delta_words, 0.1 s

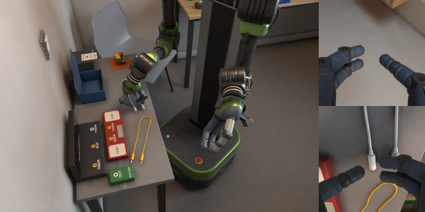R -138 946 887, 2 100 -6, 93 0 37, 19, tips 0 -18 129, 12 18 130, -12 18 130. L 132 616 417, -47 49 -74, 28 -71 -64, 23, tips 0 20 145, 12 -19 147, -12 -19 147. Base. Camera 979, -1 73 68, 100 2 0

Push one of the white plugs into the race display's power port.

R left 1 down 26 near 1 ccw 1 close 1t500500500i500500500m500500500 L right 0t500500500i500500499m500500499 B500500500
